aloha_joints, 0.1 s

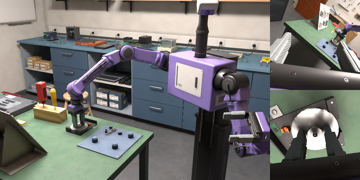R joints 113 10 8 56 5 -68 92, 646 -291 28, 0 0 -100, 95 30 0, 38. L joints 4 19 -113 120 57 126 -65, 368 456 257, 78 -62 -7, -56 -75 36, 94. Torso joints 745. Base. Camera 1106 973 698, -52 -79 -34, -84 55 0
[0.071, 0.328, -1.977, 2.091, 1.003, 2.204, -1.127, 1.00, 1.969, 0.167, 0.140, 0.969, 0.094, -1.186, 1.613, 0.41, 0.745, 0.000, 0.000, 0.000]

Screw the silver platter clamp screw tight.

[0.071, 0.328, -1.978, 2.091, 1.002, 2.204, -1.127, 1.00, 1.955, 0.229, 0.252, 0.967, -0.043, -1.206, 1.042, 0.41, 0.745, 0.000, 0.000, 0.000]
